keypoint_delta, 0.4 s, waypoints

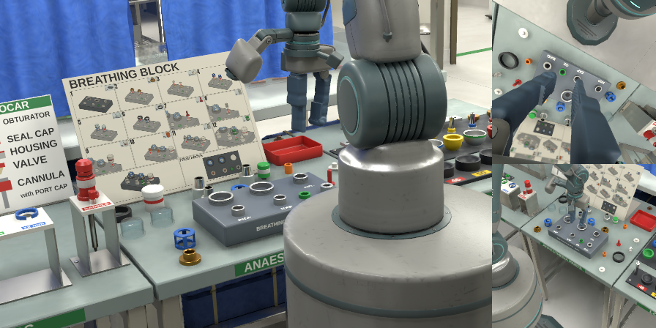R 75 463 1491, -6 100 -6, -80 -8 -60, 31. Base. Camera 673, -2 34 94, 100 6 0

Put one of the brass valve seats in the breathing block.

R382552432483502494496496481 B500500500
